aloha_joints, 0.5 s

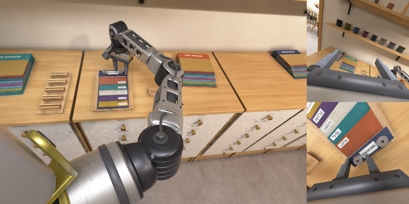R joints 77 43 -67 63 -105 97 -112, 556 -344 60, 0 0 -100, 78 63 0, 45. L joints 53 72 19 143 -103 84 51, 342 273 450, 97 -22 -7, -21 -97 14, 110. Torso joints 456. Base. Camera -37 -111 622, 49 -39 -78, -51 -86 11
[0.916, 1.260, 0.325, 2.497, -1.792, 1.461, 0.897, 1.00, 1.337, 0.742, -1.177, 1.091, -1.833, 1.697, -1.948, 0.41, 0.456, 0.000, 0.000, 0.000]

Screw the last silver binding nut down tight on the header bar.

[0.918, 1.262, 0.324, 2.496, -1.791, 1.460, 0.897, 1.00, 1.332, 0.743, -1.164, 1.095, -1.843, 1.702, -2.349, 0.04, 0.455, 0.000, 0.000, 0.000]
